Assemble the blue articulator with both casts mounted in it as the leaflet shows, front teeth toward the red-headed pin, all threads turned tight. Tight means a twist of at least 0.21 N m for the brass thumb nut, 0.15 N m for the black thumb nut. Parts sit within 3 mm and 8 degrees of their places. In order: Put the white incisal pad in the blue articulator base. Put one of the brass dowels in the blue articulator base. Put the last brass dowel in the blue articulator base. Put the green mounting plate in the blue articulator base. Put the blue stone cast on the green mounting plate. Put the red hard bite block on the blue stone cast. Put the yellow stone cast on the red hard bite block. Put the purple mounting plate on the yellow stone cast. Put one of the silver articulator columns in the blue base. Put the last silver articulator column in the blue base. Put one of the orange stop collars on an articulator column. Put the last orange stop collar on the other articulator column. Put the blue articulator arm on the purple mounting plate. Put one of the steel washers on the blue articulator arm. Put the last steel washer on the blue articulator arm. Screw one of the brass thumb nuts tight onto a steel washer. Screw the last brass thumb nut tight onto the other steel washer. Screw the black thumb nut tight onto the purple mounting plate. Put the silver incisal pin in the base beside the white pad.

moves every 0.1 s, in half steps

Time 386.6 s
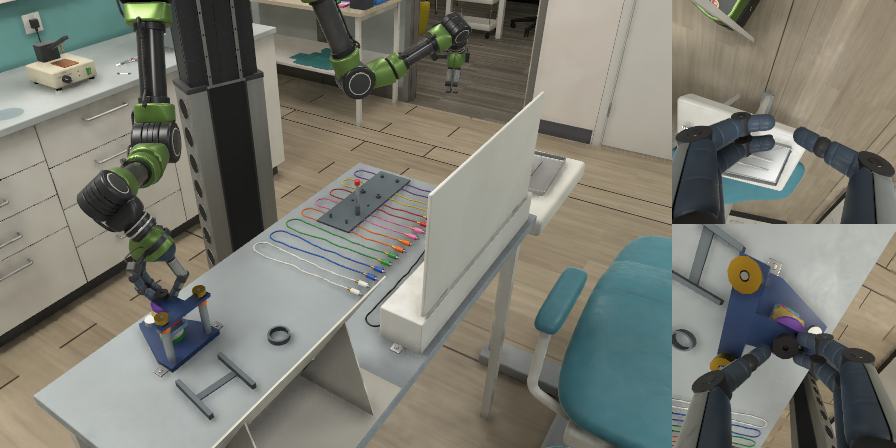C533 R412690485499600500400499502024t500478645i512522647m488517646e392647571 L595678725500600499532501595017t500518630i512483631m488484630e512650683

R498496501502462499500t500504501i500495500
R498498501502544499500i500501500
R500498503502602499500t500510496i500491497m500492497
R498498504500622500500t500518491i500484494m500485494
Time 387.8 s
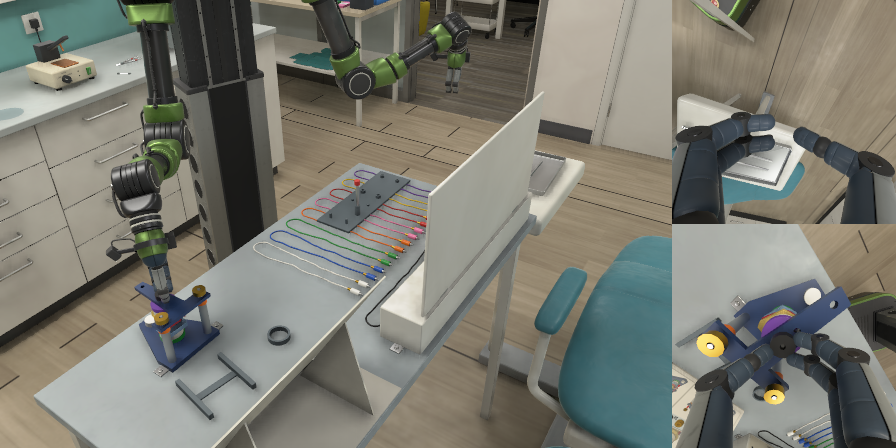C533 R412690485501600500459500591018t500479645i512519646m488510644e395652585 L595678725500600499532501595017t500518630i512483631m488484630e512651683

R496498501500386503500t500498499i500505500m500506500
R496498498500374500500i500503500
R496498498500372497500
R499498498500372497500t500501501i500496500m500502502
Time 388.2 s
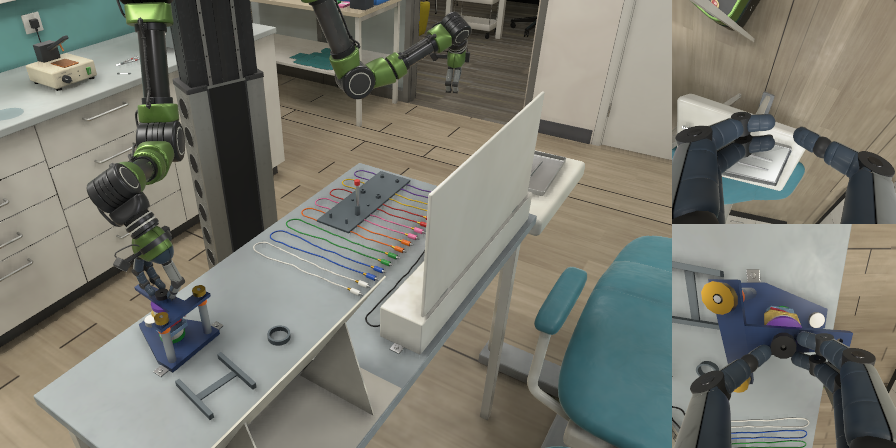C533 R411690485499600500408499540024t500477644i512523646m488515644e393649577 L595678725500600499532501595017t500518630i512483631m488484630e512650683

R500498500500372497500
R500498500502380499500t500502501i500496500m500504502
R498496501503418497500t500503501i500501500
R498496501502460499500t500504501i500501500
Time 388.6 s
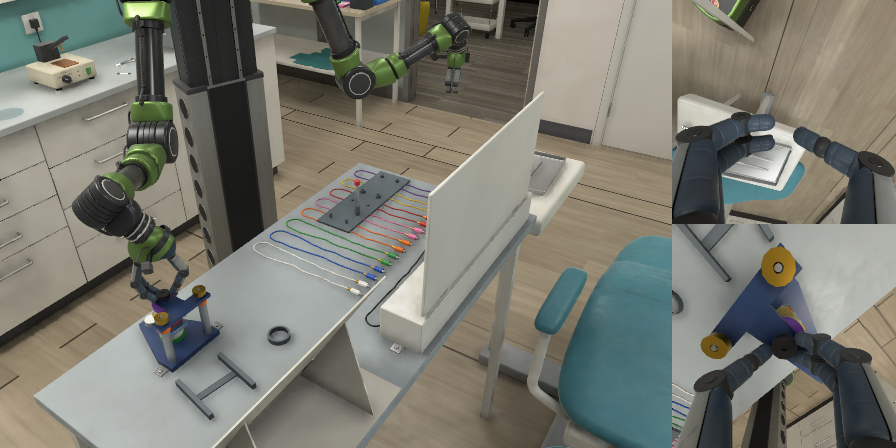C533 R412690485500600500404499471023t500479645i512520647m488518646e393644566 L595678725500600500532500595017t500518630i512483631m488484630e512650683

R498498501502488499500t500499500i500499500m500500501
Rt500509496i500490497m500492497
Rt500517491i500483494m500484494
Rt500514494i500487496m500489496
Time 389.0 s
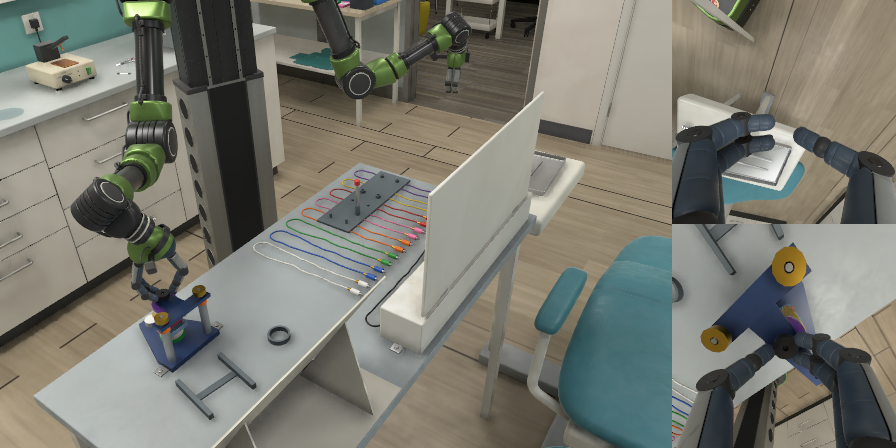C533 R412690485500600500406500465019t500481645i512519646m488516646e393643564 L595678725500600499532501595017t500518630i512483631m488484630e512651683

R498498501500524500500t500515494i500485495m500491497
R498498501500566500500t500518492i500482493m500488496
R497498503500602500500t500520491i500481493m500486495
R497498503500622500500t500521490i500480492m500485494
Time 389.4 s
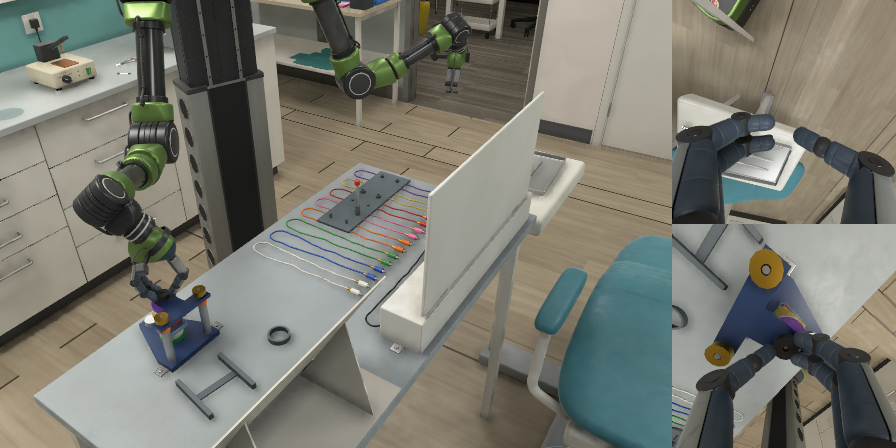C533 R412690485500600501400500498016t500483644i512519646m488514645e392646570 L595678725500600500532500595017t500518630i512483631m488484630e512651683

R497498503498626501500t500524488i500478491m500484493
R498498501498626501500t500526486i500476489m500482492
R497498503497626500500t500527486i500475489
R497498503497626500500t500526486i500476489m500483492
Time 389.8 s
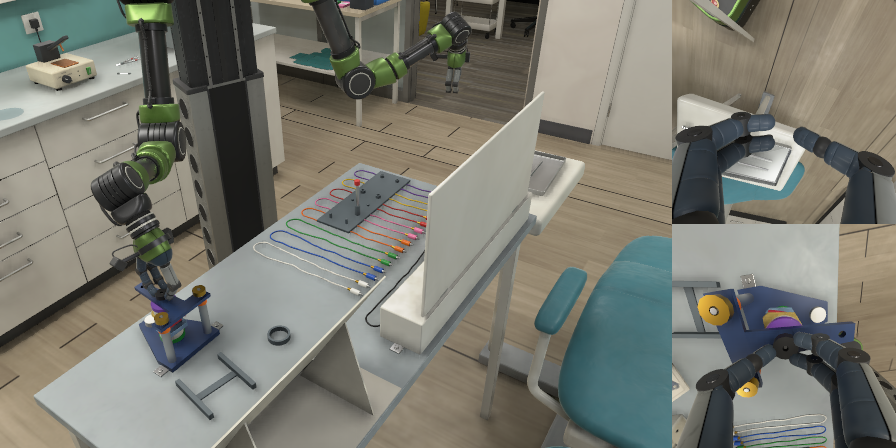C533 R412690485499600501422499562015t500483644i512518646m488512645e394651581 L595678725500600500532500595017t500518630i512483631m488484630e512651683

R498496504497602500500t500514495i500487496m500492497
R497496505498560501500t500501500i500500501m500501500
R497498505498500501500t500499500i500502500m500502500
R497498505500440500500t500498500i500503500m500504500
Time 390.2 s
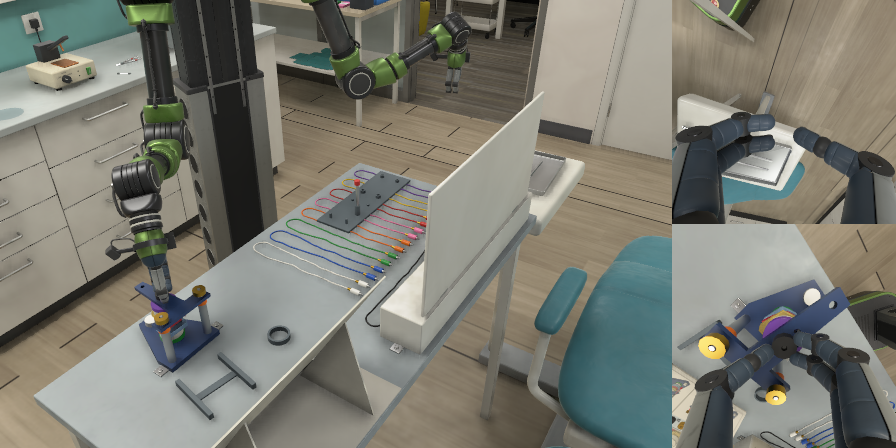C533 R412690484500600500465500594018t500480645i512519647m488513645e395652585 L595678725500600500532500595017t500518630i512483631m488484630e512651683

R495500504500398500500t500498499i500504499m500504500
R496500501500378500500
R497500500500372500500i500502500
R499498498500372497500
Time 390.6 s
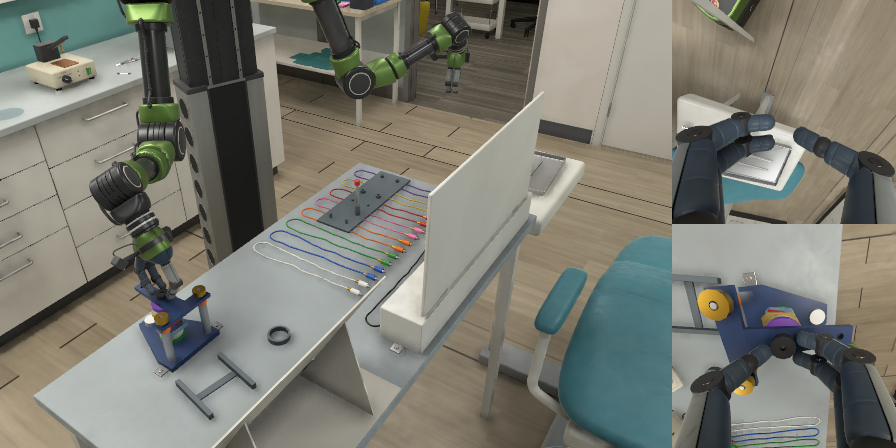C533 R412690485499600500413499549025t500478644i512522646m488517645e393650578 L595678726500600499532501595017t500518630i512483631m488484630e512650683

R499498498500372497500t500501502i500497501m500500502
R500498500500372497500
R498498501502420499500t500502501i500496500m500503501
R498498501502506499500t500504500i500495500
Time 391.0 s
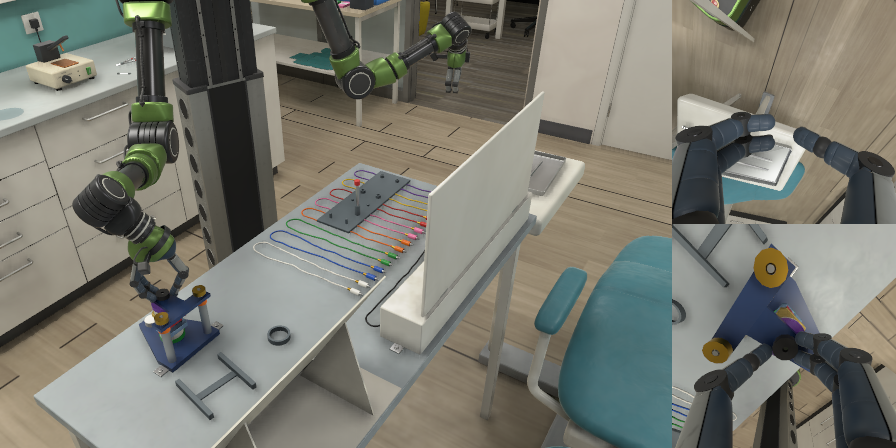C533 R412690485500600499402500479023t500479645i512521647m488517647e393645567 L595678725500600500532500595017t500518630i512483631m488484630e512650683

R497498503502580499500t500503499i500497499m500496499
R498498504500616500500t500513495i500490496m500487496
R498498504500624500500t500523489i500481492m500479492
R500498503500626500500t500528485i500478490m500478490
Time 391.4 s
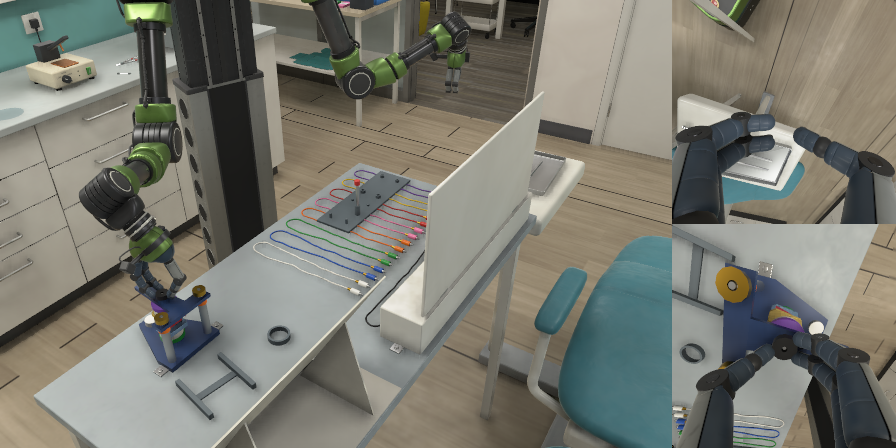C533 R412690485499600501407499536017t500482644i512518646m488514646e393649576 L595678725500600499532500595017t500518630i512483631m488484630e512651683

R500498503498628501500t500526487i500479491m500482492
R500498503498628501500
R498496504497602500500t500513495i500489497m500491497
R498496504497560500500t500499500i500500501m500500501
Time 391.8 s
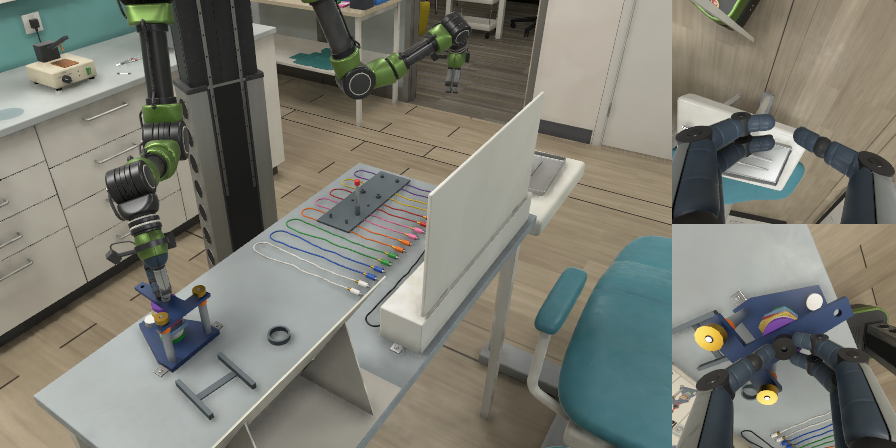C533 R412690484500600501457499590016t500482644i512517646m488513645e395652584 L595678725500600500532500595017t500518630i512483631m488484630e512651683

R497496505497500500500t500498500i500502500m500502500
R497498505498440501500t500498500i500503500m500503500
R497500503500398500500t500498499i500504499m500504499
R497500500500378500500
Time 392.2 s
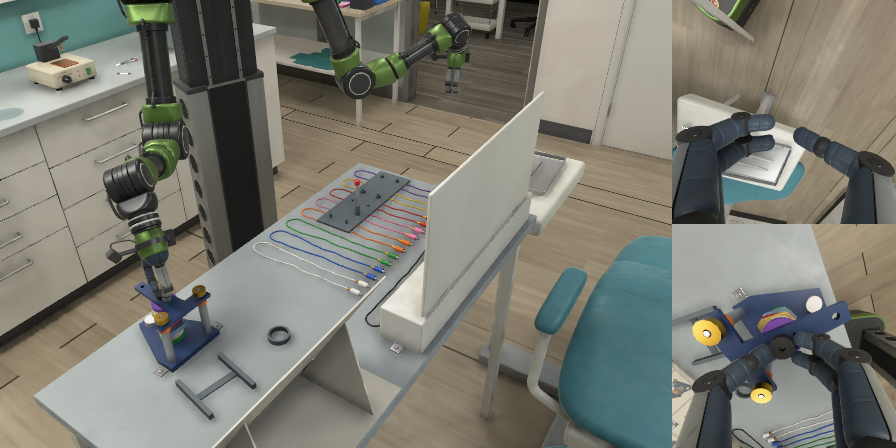C533 R412690485500600500446499584022t500478645i512519646m488515646e394651583 L595678726500600499532501595017t500518630i512483631m488484630e512650683

R499498498500374497500
R499498498500374497500
R499498498500374497500t500501502i500497501m500499502
R497498500502374499500i500497501
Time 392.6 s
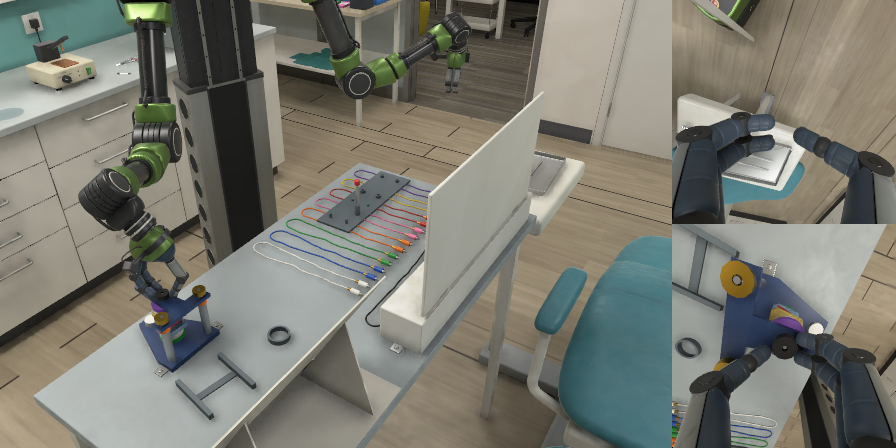C533 R412690485499600500402499521026t500477644i512522646m488518645e393647572 L595678725500600499532501595017t500518630i512483631m488484630e512650683

R498496501502422499500t500502501
R498496501502506499500t500504500i500496500m500499500
R498498501500580500500t500503499i500498499m500497499
R497500503500616500500t500512496i500490497m500489496
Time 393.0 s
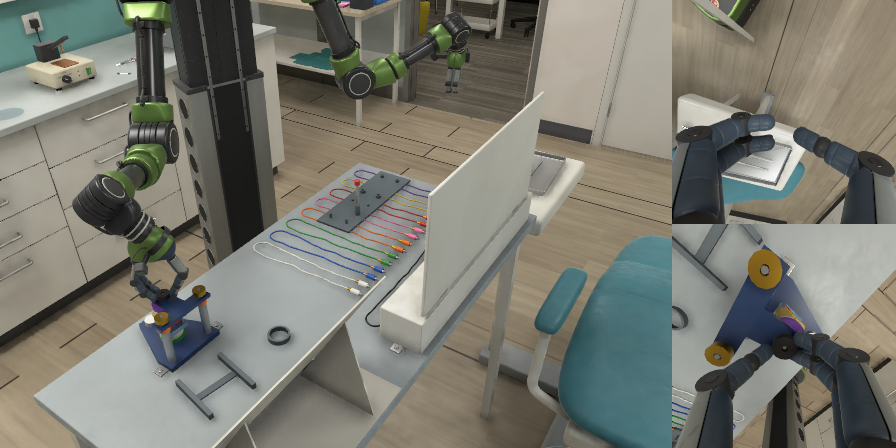C533 R412690485500600501400500498021t500479645i512519647m488517647e392646570 L595678725500600500532500595017t500518630i512483631m488484630e512651683

R498498504500626500500t500522490i500482493m500481492
R500498503498628501500t500526487i500479491m500480491
R498498501498628501500t500524488m500486493
R498498501498628501500t500523490i500480492m500489496
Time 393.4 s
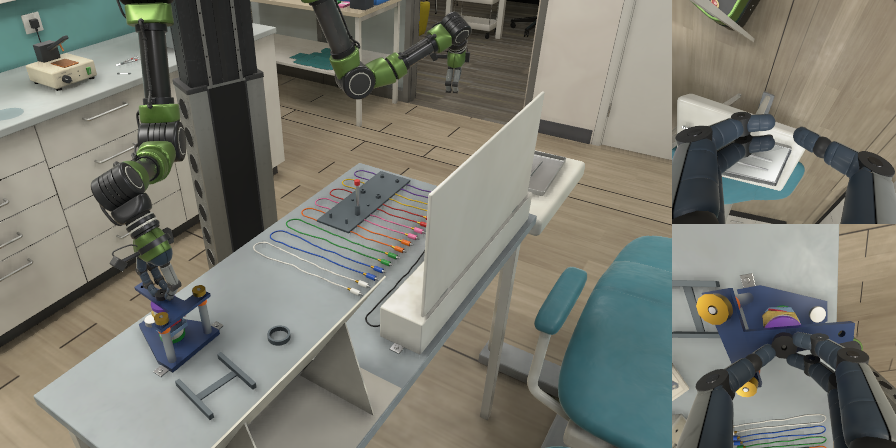C533 R412690485500600502428499570014t500482644i512517646m488509644e394651581 L595678725500600500532500595017t500518630i512483631m488484630e512651683

R497496503497604500500t500512496i500490497m500495498
R497496503497560500500t500500501i500500501m500501500
R495496504497500500500t500499500i500502500m500502500
R495498504498440501500t500498500i500503500m500503500
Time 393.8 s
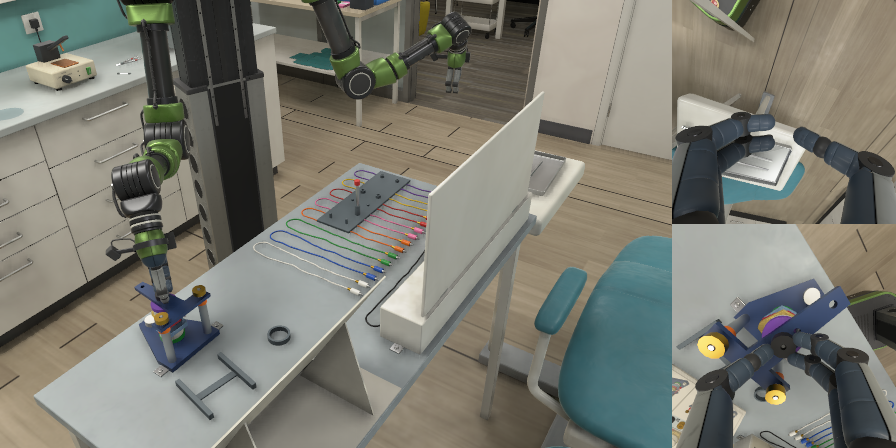C533 R412690485501600501463500593018t500479645i512518647m488511645e395652585 L595678725500600500532500595017t500518630i512483631m488484630e512651683

R495500504498398501500t500498499i500504499m500504500
R496500501500378500500t500498499i500504500m500504500
R497500497499374498500t500498499m500504500
R497498497500372497500m500502500
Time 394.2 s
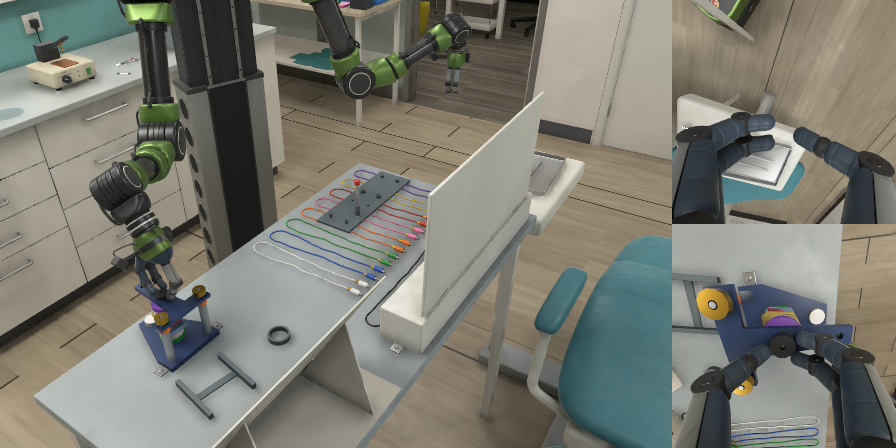C533 R412690485499600500413499549024t500477644i512522646m488515645e393650578 L595678726500600499532501595017t500518630i512483631m488484630e512650683

R499498498500372497500t500502501i500496500m500502502
R500496500502374499500t500502501
Rm500503501
R498498501502506499500t500503501i500501500
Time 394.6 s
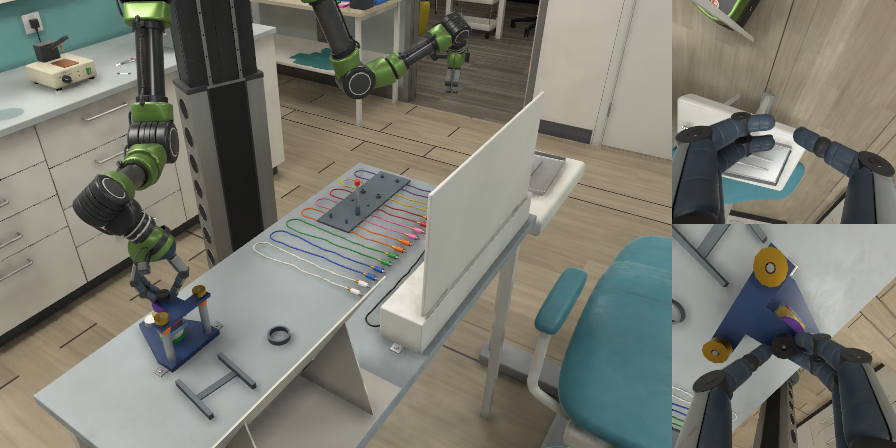C533 R412690485499600500402499479023t500478645i512520647m488517646e393645567 L595678725500600500532500595017t500518630i512483631m488484630e512650683

R497500503502578499500t500504501
R497498503500616500500
R498496504500626500500t500508497i500491498m500493498
R500498503497626500500t500520490i500481494m500483494
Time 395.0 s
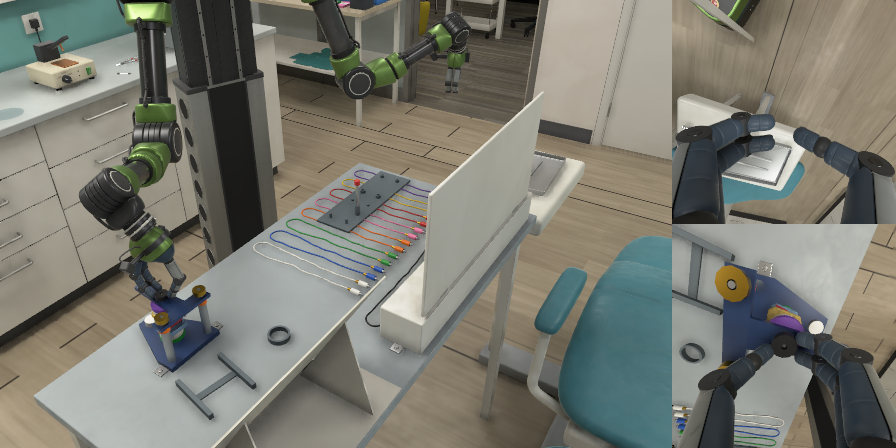C533 R412690485499600501407499537021t500481646i512520646m488518646e393649576 L595678726500600499532501595017t500518630i512483631m488484630e512651683

R500500500497626500500t500529483i500474489m500476490
R497498500498626501500t500526486i500478491m500483493
R496496501498602501500t500513495i500489496m500497499
R494496502497560500500t500499501i500500501m500507502
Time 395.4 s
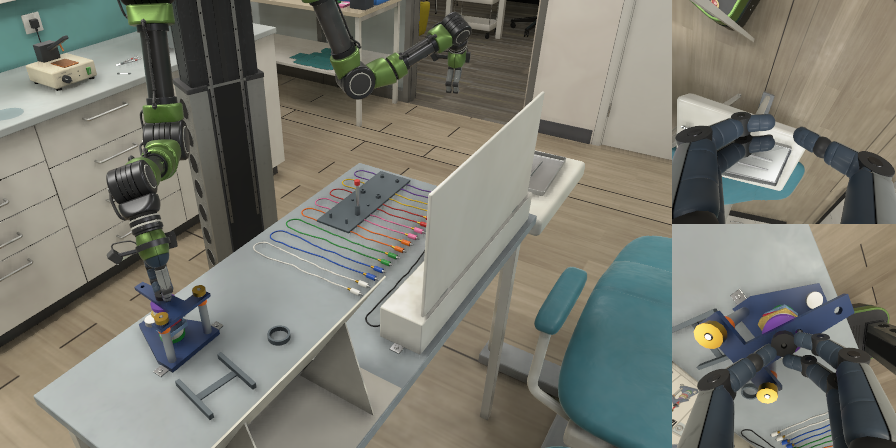C533 R413690485500600501458499591012t500483644i512519646m488505642e395652584 L595678725500600500532500595017t500518630i512483631m488484630e512651683

R493496504497498500500t500497501i500502500m500508502
R493498504498438501500t500497500i500503500m500509502
R494500502501398502500t500497500i500504500m500508502
R496500501500378500500t500498500i500503500m500506501
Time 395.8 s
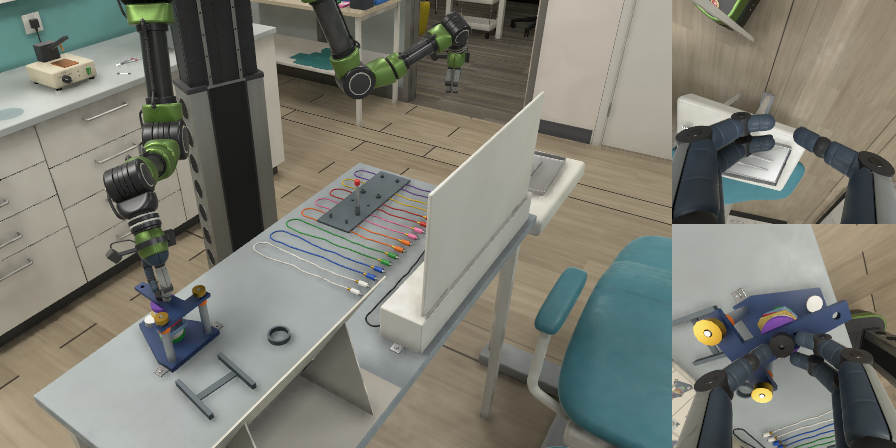C533 R412690485499600501438499579023t500477645i512521646m488514644e394651583 L595678726500600499532501595017t500518630i512483631m488484630e512650683

R499500498500374497500
R499498498500372497500
R499498498500372497500t500505500i500495500m500499502
R498498501502372499500i500496500m500499502
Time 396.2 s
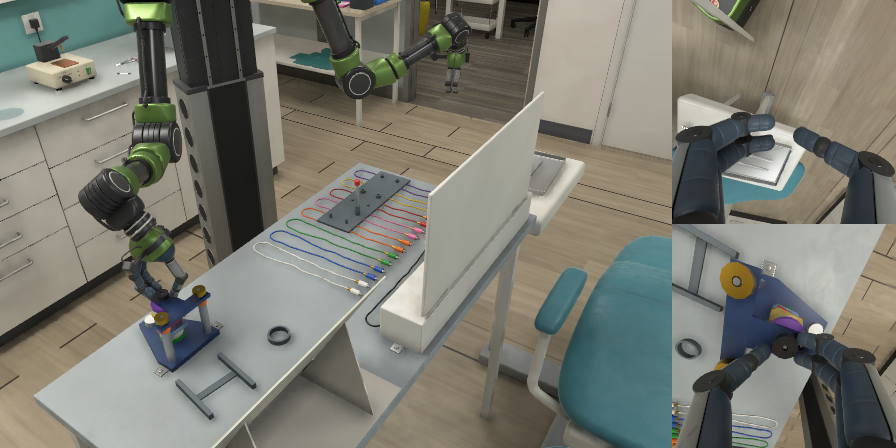C533 R412690485499600500401499511026t500477646i512522646m488518645e392647572 L595678725500600500532501595017t500518630i512483631m488484630e512650683

R498498501502398499500t500505500i500496500
R498496501502440499500t500503499m500499500
Rt500512495i500490497m500492497
Rt500517492i500487495m500488495
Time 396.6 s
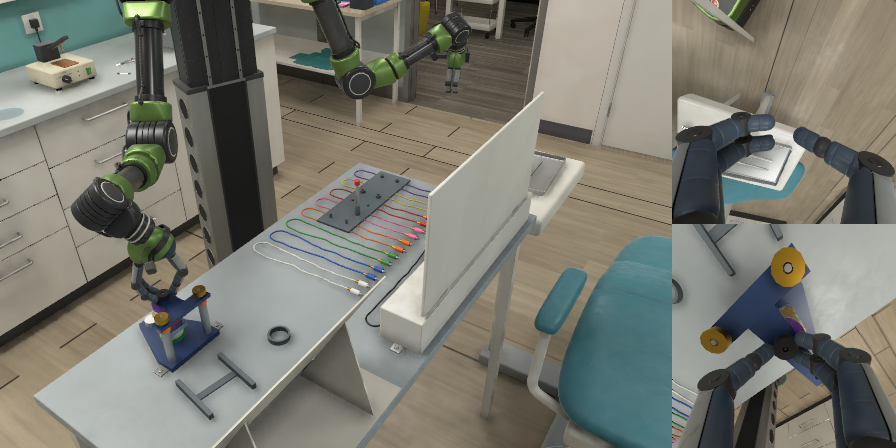C533 R412690485500600500406500466019t500482645i512520647m488516646e393644565 L595678725500600500532500595017t500518630i512483631m488484630e512651683

Rt500514494m500490496
Rt500515494i500487495m500489496
R498496501500524500500t500515494i500486496m500488496
R497496503500566500500t500516494
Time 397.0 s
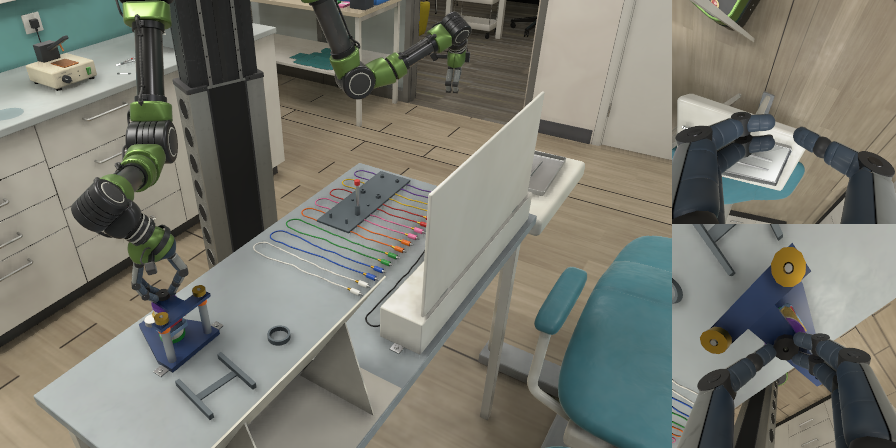C533 R412690485500600500405500469017t500483644i512518646m488515646e393644565 L595678725500600500532500595017t500518630i512483631m488484630e512651683

R497496503500602500500
R497496503500620500500
R498498501499626498500
R500498503497628500500t500518492i500486494m500488495
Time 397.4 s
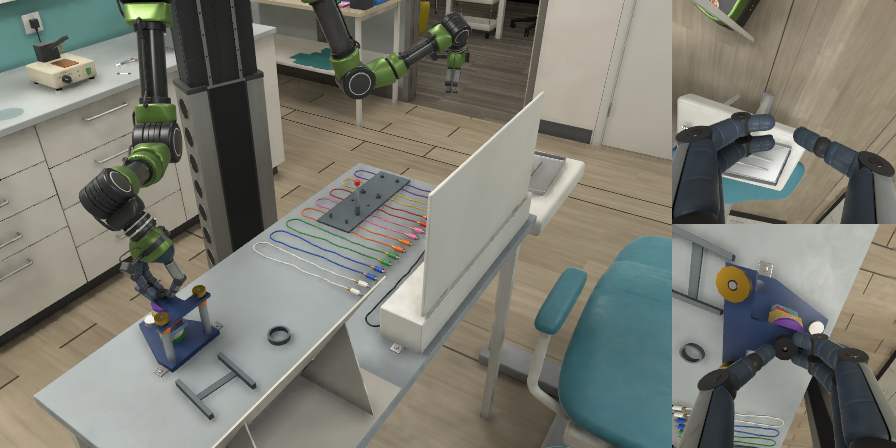C533 R412690485500600501407499536017t500482645i512518646m488514646e393649576 L595678725500600500532500595017t500518630i512483631m488484630e512651683

R498498504498628501500
R498498504498626501500t500517493i500487495m500489496
R498496504497602500500t500509497i500494498m500495498
R498496504497558500500t500501500i500500501m500501500
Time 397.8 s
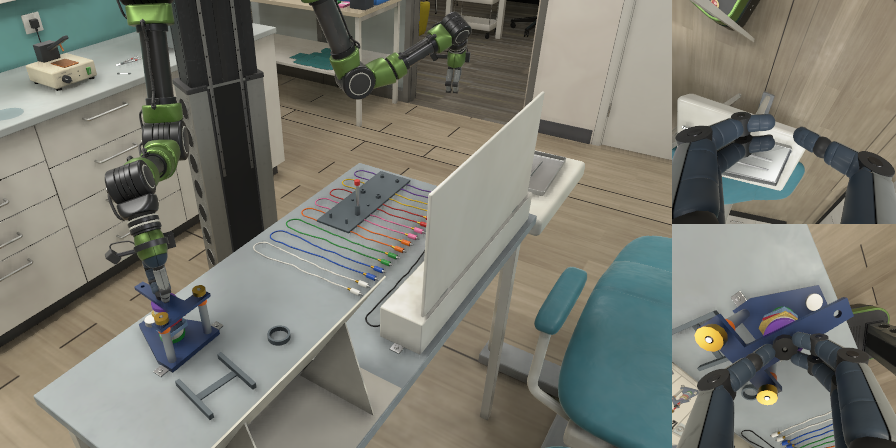C533 R412690484500600501458499591017t500482645i512517646m488514646e395652584 L595678725500600500532500595017t500518630i512483631m488484630e512651683

R498498504498498501500t500499500i500502500m500502500
R498498504501438502500t500498500i500503500m500503500
R498500504501398502500t500497499i500504499m500504500
R497500503500380500500t500496499i500505500m500507500
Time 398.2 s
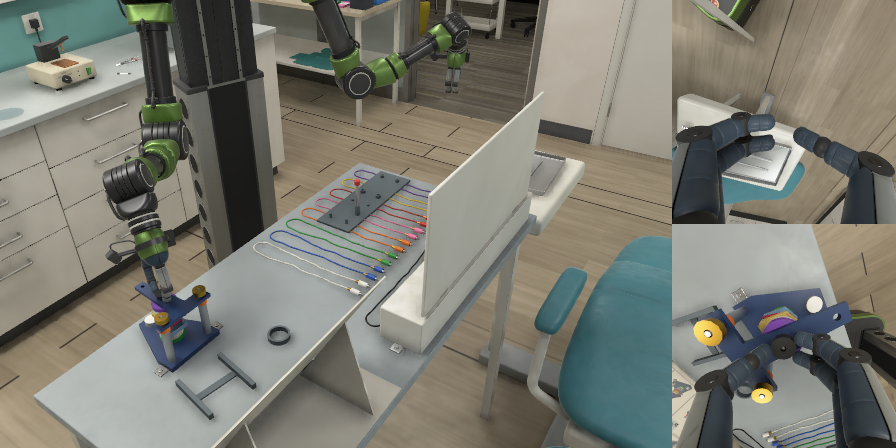C533 R412690485499600501438499578024t500478645i512520646m488517646e394651583 L595678725500600499532501595017t500518630i512483631m488484630e512650683

R497498500499374498500t500496499
R499498498500374497500t500498500m500505500
R499498498500374497500t500503501i500495500m500497501
R500498500502374499500t500503501i500495500m500497501
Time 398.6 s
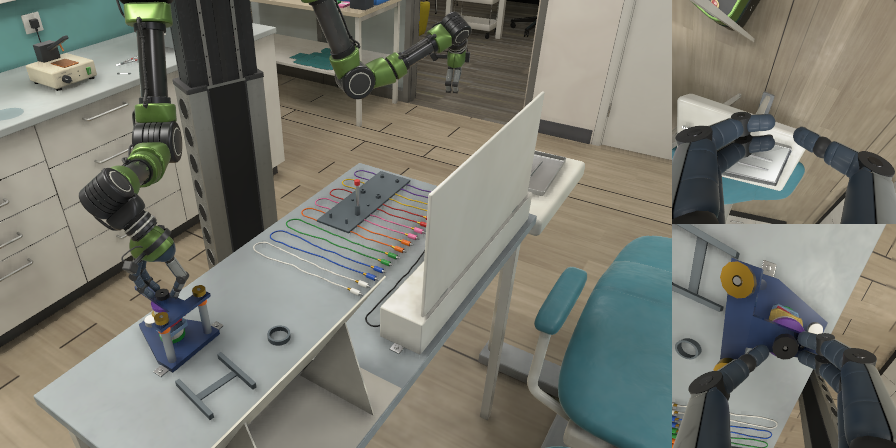C533 R412690485499600500401499511030t500475645i512523647m488522646e393647572 L595678725500600499532501595017t500518630i512483631m488484630e512650683

R498498501502422499500t500504501
R498498501502506499500t500505500i500496500m500496500
R497500503502580499500t500501500i500499500m500499500
R497498503500616500500t500508497i500494498m500493498
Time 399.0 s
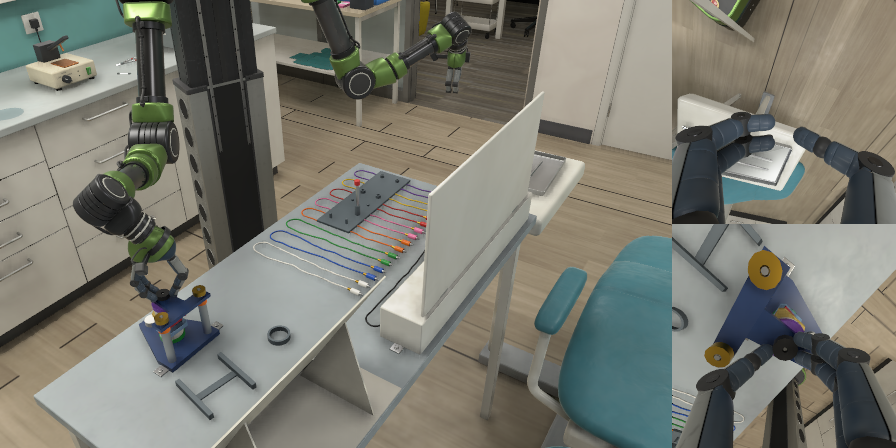C533 R412690485500600500400500498022t500480646i512519647m488518647e392646570 L595678725500600500532500595017t500518630i512483631m488484630e512651683

R498498504500624500500t500517493i500486495m500486495
R500498503500626500500t500524488i500480492m500481492
R498498501500628500500m500485494
R498498501498628501500t500523489i500479491m500488495
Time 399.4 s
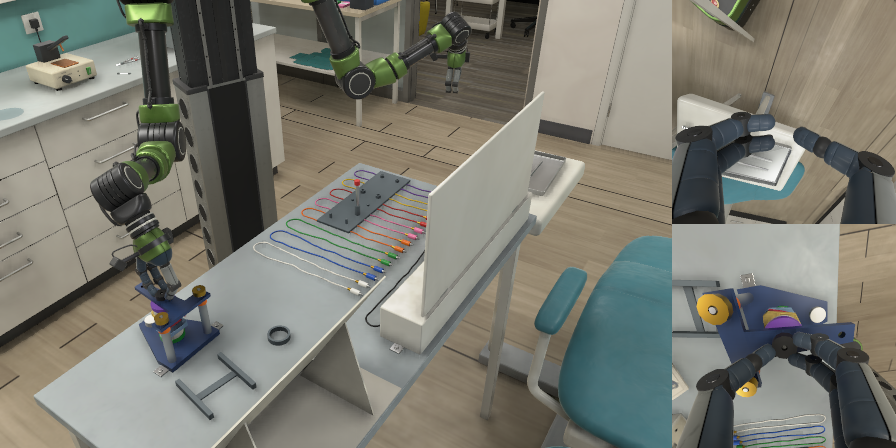C533 R412690485500600501421499562015t500482644i512518646m488511644e394651581 L595678725500600500532500595017t500518630i512483631m488484630e512651683

R497496503496604501500t500512496i500489497m500495498
R498496504496560501500t500499500i500500501m500501500
R497496505497500500500t500498500i500502500m500502500
R497498505500440500500t500498500i500503500m500504500
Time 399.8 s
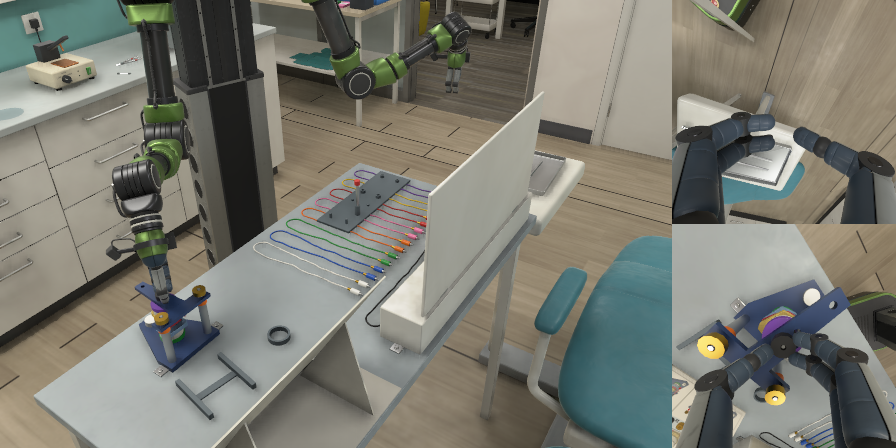C533 R412690485500600500465500594018t500480645i512518647m488512645e395652585 L595678725500600500532500595017t500518630i512483631m488484630e512651683

R497498503500398500500t500498499i500504499m500505500
R497500500500380500500t500498500i500504500
R497498497499374498500
R499498498500374497500t500499500i500502500m500503500
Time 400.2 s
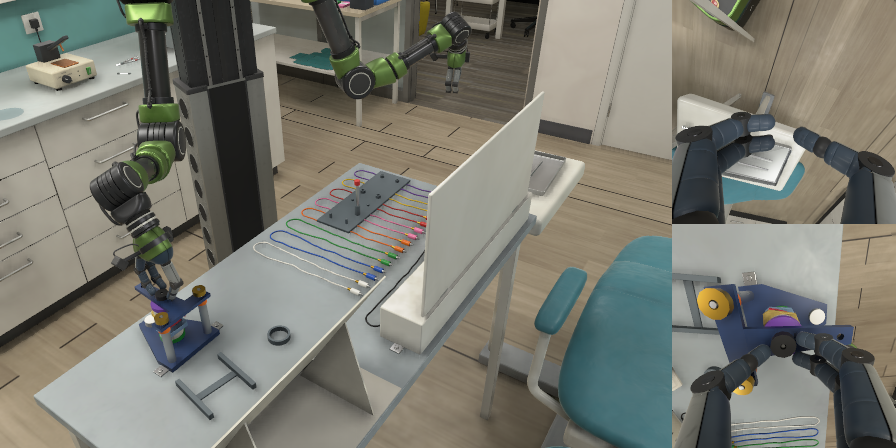C533 R412690485499600500413499549026t500476645i512522646m488516645e393650578 L595678725500600499532501595017t500518630i512483631m488484630e512650683

R497498500500374497500t500503501i500496500m500500502
R497498500502374499500
R497498500502422499500
R500498500502506499500t500505500i500501500
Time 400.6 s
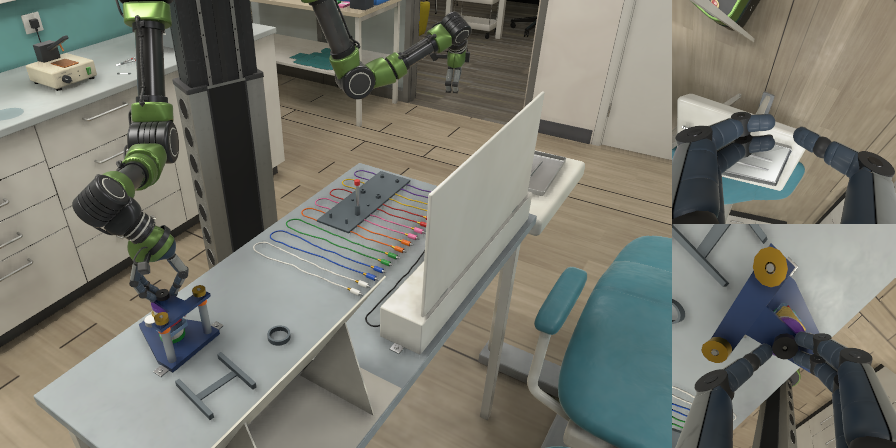C533 R412690485500600499402499479022t500479646i512520647m488517647e393645567 L595678725500600500532500595017t500518630i512483631m488484630e512650683

R500498503502580499500t500507497i500495498m500495498
R498498504500616500500t500516493i500487495m500488495
R497498503500626500500t500521489i500481492m500482492
R497498503500628500500t500522489i500480492m500483493
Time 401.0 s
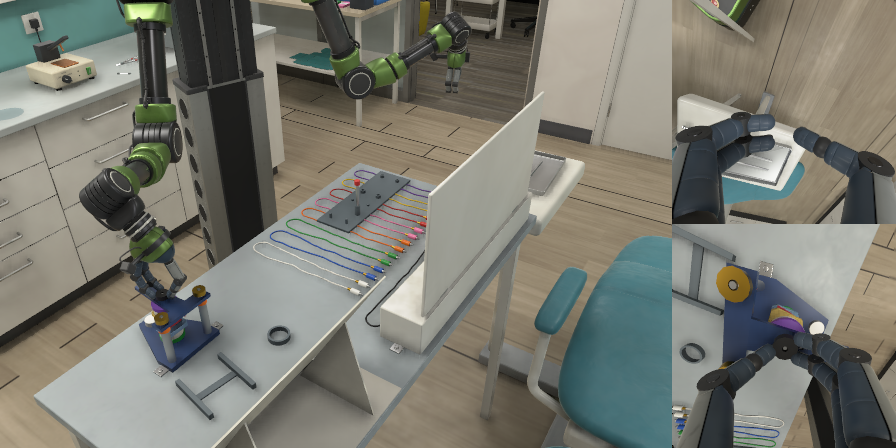C533 R412690485500600501407499536017t500482644i512519646m488514645e393649576 L595678725500600500532500595017t500518630i512483631m488484630e512651683

R498496504498628501500t500524488i500479492m500483493
R498496504498626501500t500526486i500479491m500483492
R498496504497602500500t500514494i500489496m500492496
R498496504497560500500t500501500i500501500m500501500
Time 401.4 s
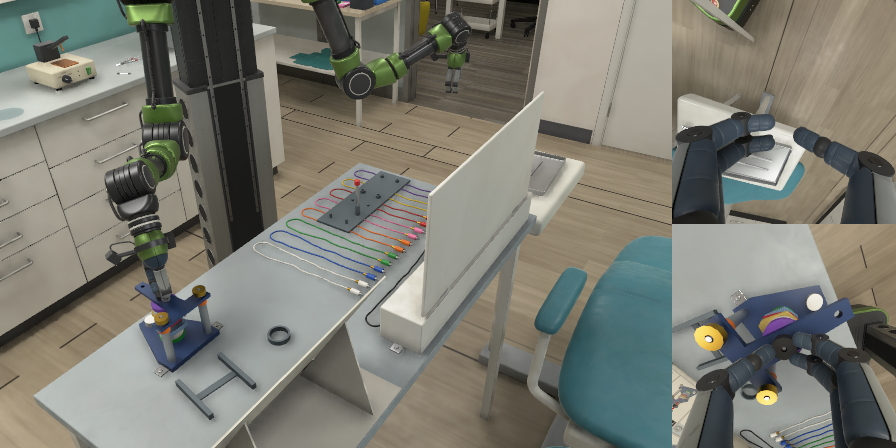C533 R412690484500600501457499590016t500482644i512517645m488513645e395652584 L595678725500600500532500595017t500518630i512483631m488484630e512651683

R497496505497516500500t500499500i500502500m500502500
R497496503498484501500t500498500i500504500m500503500
R496498501498468501500t500498499i500504500m500504500
R496498501498460501500i500502500
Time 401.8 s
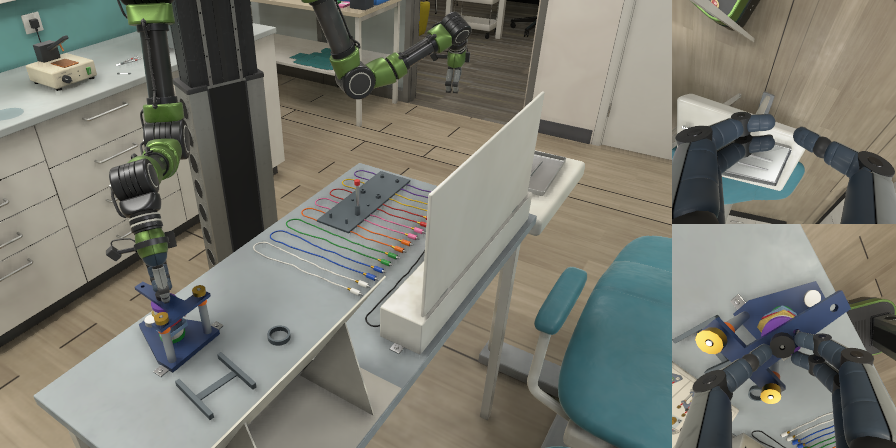C533 R412690485500600500456500590023t500478645i512521646m488515645e395652585 L595678726500600499532501595017t500518630i512483631m488484630e512651683

R496500501500458500500
R498500501500458500500
R498500501500442500500
R498498501500416500500
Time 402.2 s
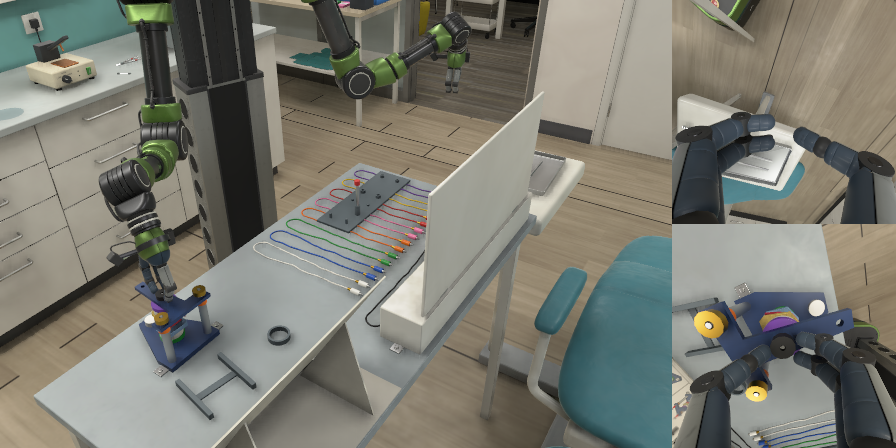C533 R412690485500600500433500574025t500477644i512521646m488517645e394651582 L595678725500600499532501595017t500518630i512483631m488484630e512650683

R497498500502390499500
R497498500502378499500
R497498500502374499500t500501502i500497501m500499502
R499498498502374499500
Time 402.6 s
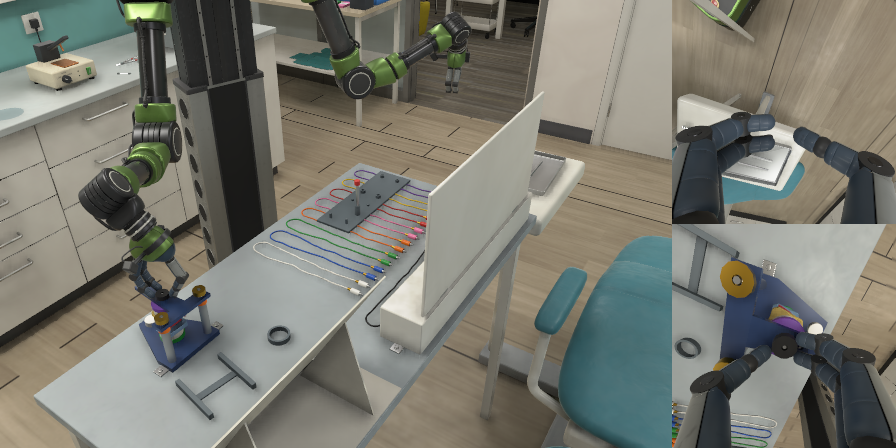C533 R412690485499600500401499511025t500477644i512521646m488517645e393647572 L595678725500600499532501595017t500518630i512483631m488484630e512650683

R500498500500422497500t500502501i500497501
R498498501502506499500t500504500i500496500m500501500
R497498503500580500500t500504499i500497499m500496499
R498498504500616500500t500512495i500490496m500489495
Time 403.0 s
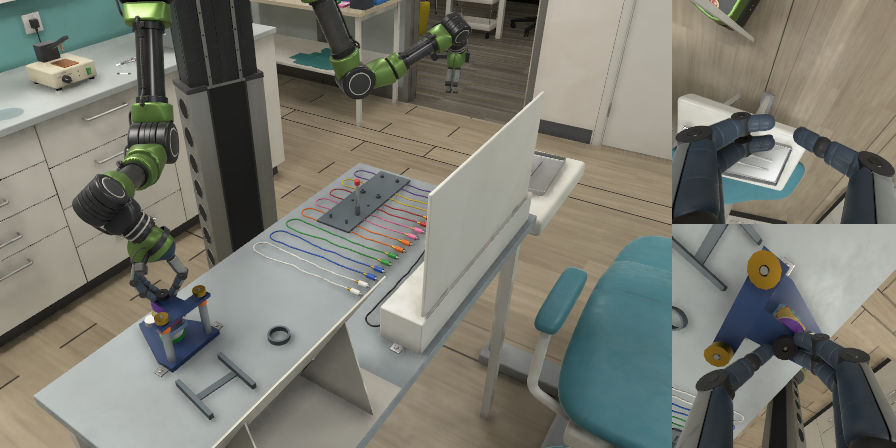C533 R412690485499600500400499498021t500480645i512519647m488518647e392646570 L595678725500600500532500595017t500518630i512483631m488484630e512651683

R500498503500626500500t500521490i500484493m500481492
R500498503500628500500t500523489i500482493m500482493
R500498503500628500500t500523489i500481493
R498498504497628500500t500524488i500480492m500483493
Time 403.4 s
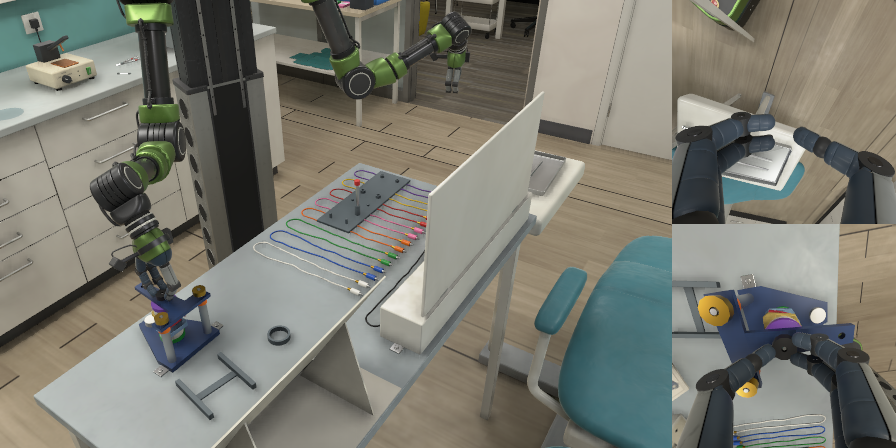C533 R412690484500600502428499569016t500482644i512517646m488513645e394651581 L595678725500600500532500595017t500518630i512483631m488484630e512651683

R498498501500468500500t500513495i500490497m500491497
Rt500501500i500501500m500500499
R496498498499418498500t500499500i500502500m500503500
Rt500498500i500502499m500505500
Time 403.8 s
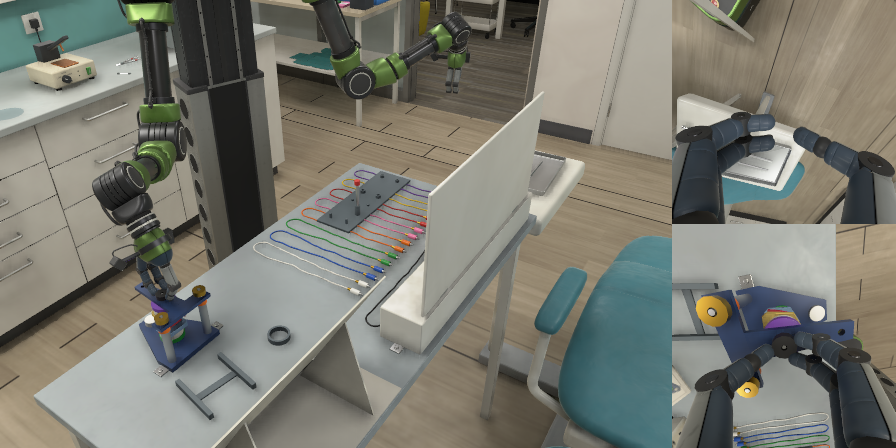C533 R412690485499600502421498561019t500480644i512520647m488512645e393650579 L595679726500600499532501595017t500518630i512483631m488484630e512650683

R496498501t500497499i500502499m500506500
Rt500501500i500498500m500501501
R497498500499502498500t500512497i500491498m500492499
R496500501496504498500t500518494i500486496m500487496
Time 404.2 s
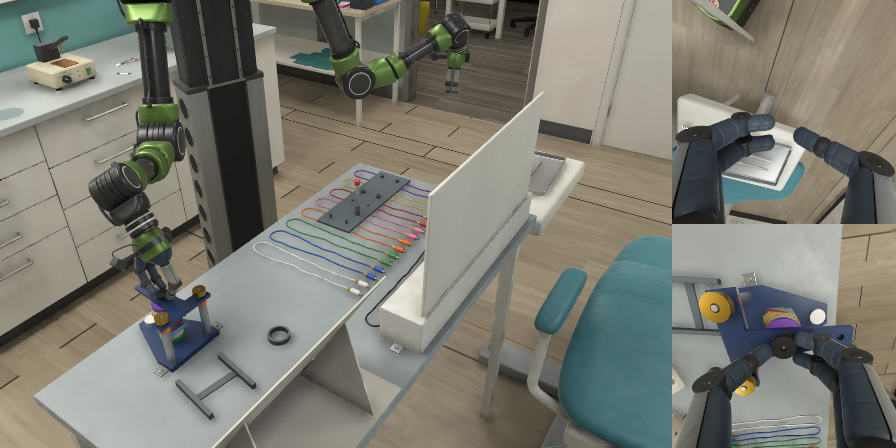C533 R412690485500600501419499559020t500479644i512519646m488515645e393650579 L595678725500600499532501595017t500518630i512483631m488484630e512651683

R496500501496512498500t500518493i500486495m500486495
R496498501499524498500t500520491i500484494m500485494
R496498501500532500500t500523489i500483493m500483493
R496498501500536500500t500525488i500481493m500482492
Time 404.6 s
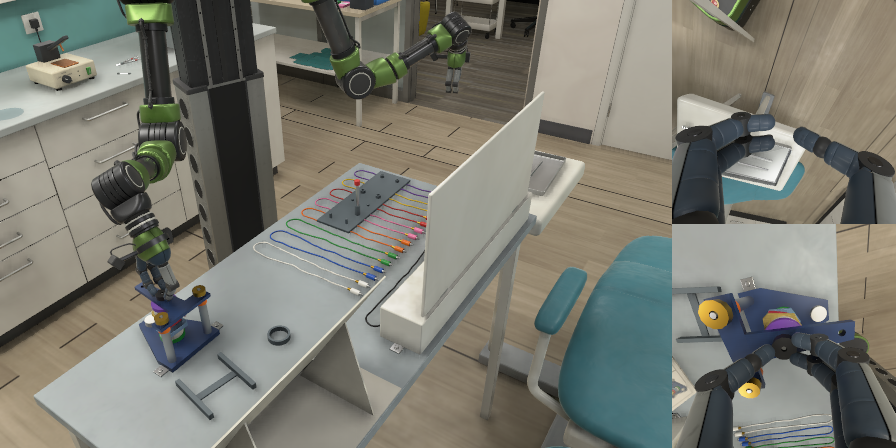C533 R412690484501600500427500568016t500481644i512517645m488513645e393651581 L595678725500600499532501595017t500518630i512483631m488484630e512651683

R496498501500538500500t500528486i500479491m500480490
R497498503500538500500t500530484i500478490m500477489
R497498503500532500500
R497500503500524500500
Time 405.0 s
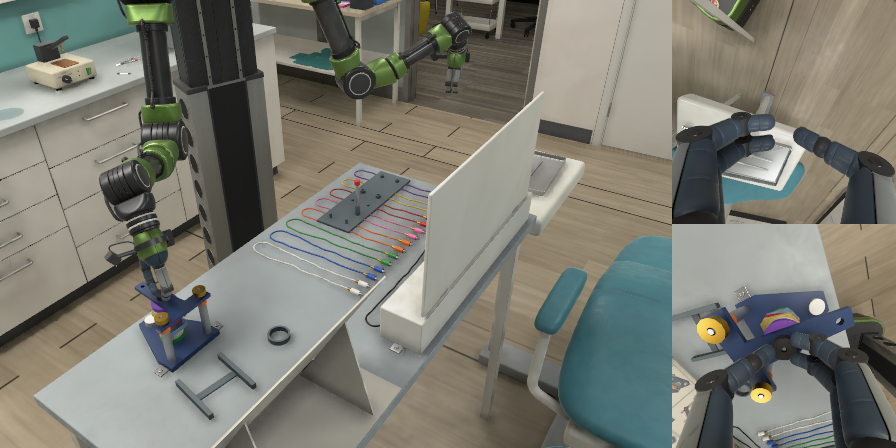C533 R411690484501600500443501582015t500482643i512516645m488513645e394652583 L595678725500600500532500595017t500518630i512483631m488484630e512651683

R497500503500518500500t500529484m500477488
R497500503500516500500
R497500503500514500500
R498500504500514500500
